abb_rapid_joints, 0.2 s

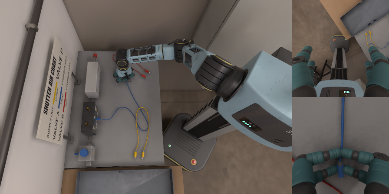R joints -45 27 54 80 54 -75 -25, 66 -625 854, 1 3 -100, 86 -51 0, 0, tips 19 -4 107, 19 6 108, -19 11 106, -19 -11 106. L joints 131 10 -98 79 -50 98 -22, 411 -13 1365, 0 0 -100, 0 -100 0, 112, tips 19 66 131, 19 -66 131, -19 -66 131, -19 66 131. Torso joints 861. Base. Camera 444 -291 1847, -33 -15 -93, -56 83 6
T_ROB_R: MoveAbsJ [-45.2,26.8,54.1,79.9,53.7,-75.2,-24.8], vmax, fine, tool0;
T_ROB_R: g_MoveTo 0.0;
T_ROB_R: Set_thumb [18.6,-4.4,107.3];
T_ROB_R: Set_index [18.6,6.5,107.6];
T_ROB_R: Set_middle [-18.6,11.0,106.2];
T_ROB_R: Set_ring [-18.6,-11.5,106.4];
T_ROB_L: MoveAbsJ [130.9,10.3,-97.8,78.7,-50.5,98.1,-21.6], vmax, fine, tool0;
T_ROB_L: g_MoveTo 111.7;
T_ROB_L: Set_thumb [18.6,66.1,131.0];
T_ROB_L: Set_index [18.6,-66.1,131.1];
T_ROB_L: Set_middle [-18.6,-66.1,131.1];
T_ROB_L: Set_ring [-18.6,66.1,131.0];
Set_torso [861.2];
Set_base [0.0,0.0,0.0];

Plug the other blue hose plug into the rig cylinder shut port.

T_ROB_R: MoveAbsJ [-49.5,28.3,56.4,85.6,55.7,-80.3,-27.4], vmax, fine, tool0;
T_ROB_R: Set_thumb [18.6,8.5,95.4];
T_ROB_R: Set_index [18.6,-13.4,87.5];
T_ROB_R: Set_middle [-18.6,-7.8,89.1];
T_ROB_R: Set_ring [-18.6,7.5,89.2];
T_ROB_L: MoveAbsJ [131.0,10.7,-97.8,79.0,-50.5,98.0,-21.6], vmax, fine, tool0;
